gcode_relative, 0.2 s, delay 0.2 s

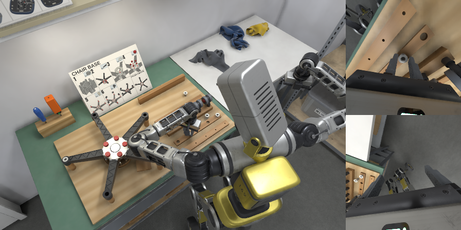R 300 -380 257, 0 0 -100, -57 -82 0, 110. L 358 124 52, 0 0 -100, 67 74 0, 29. Base. Camera -231 401 1124, 55 -18 -81, -31 -95 -1

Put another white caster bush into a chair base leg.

T2 G91 G1 X0.0 Y0.0 Z0.0 A0.0 B0.0 C0.0 S19.0
